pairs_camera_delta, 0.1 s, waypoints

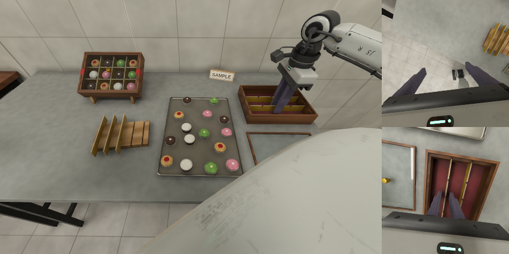R 317 -75 570, 1 65 76, 0 -76 65, 24. L -470 54 229, 0 65 76, 83 -42 36, 128. Head -33 49. Camera 410, 0 -65 -76

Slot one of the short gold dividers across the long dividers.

R: position x=+0 y=-1 z=-2 rotation rx=-0.3 ry=-0.1 rz=+0.1 | L: position x=+0 y=-1 z=+0 rotation rx=+0.0 ry=-0.2 rz=-0.2
